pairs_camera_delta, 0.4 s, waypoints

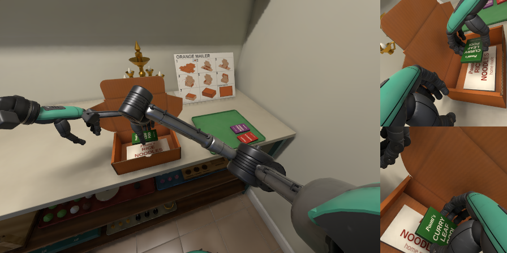R -175 34 491, -4 75 66, -33 -63 70, 50, tips 15 17 124, 21 82 126, 4 82 125, -12 82 122, -27 78 109. L -330 32 435, 10 73 68, -55 61 -57, 31, tips 15 -24 124, 21 -70 125, 4 -70 125, -12 -71 122, -28 -73 109. Base. Head -19 33. Camera 1287, 5 -75 -66

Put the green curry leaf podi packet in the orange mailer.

R: position x=+0 y=+9 z=+12 rotation rx=+0.0 ry=-0.1 rz=+0.1 grip=-15 thumb thumb_x=+0 thumb_y=+15 thumb_z=-2 index index_x=+0 index_y=-6 index_z=-1 middle middle_x=+0 middle_y=-7 middle_z=-1 ring ring_x=-1 ring_y=-1 ring_z=+0 little little_x=+0 little_y=+0 little_z=+0 | L: position x=+0 y=+0 z=+0 grip=-1 thumb thumb_x=+0 thumb_y=+1 thumb_z=+0 index index_x=+0 index_y=+0 index_z=+0 middle middle_x=+0 middle_y=+0 middle_z=+0 ring ring_x=+0 ring_y=+0 ring_z=+0 little little_x=+0 little_y=-1 little_z=+0 | base forward=+0 left=+0 turn_left=+0.0
